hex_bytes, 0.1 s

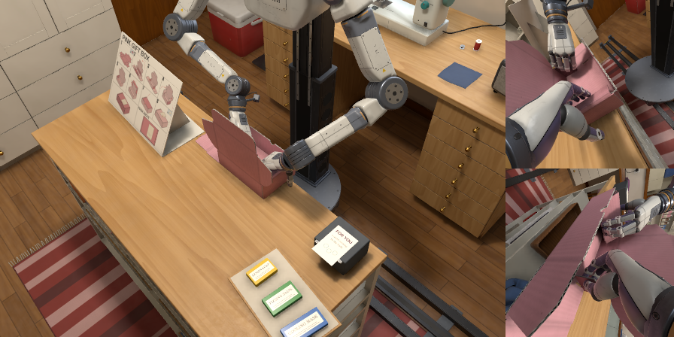R -159 1216 1111, -52 80 -30, 58 7 -81, 0, tips 15 42 122, 25 55 125, 4 54 123, -12 52 122, -27 53 109. L 5 1206 970, 2 100 -2, 69 -3 -73, 80, tips 15 -4 126, 21 -98 127, 4 -100 125, -13 -101 122, -27 -94 107. Base. Camera 2092, -6 77 64, 100 7 0

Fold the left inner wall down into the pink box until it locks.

800800800800800800FFF8008008008008008008008008008008008008008008007FB7E18067F88048122BC800800800800800800800800800800800800800800800800800800
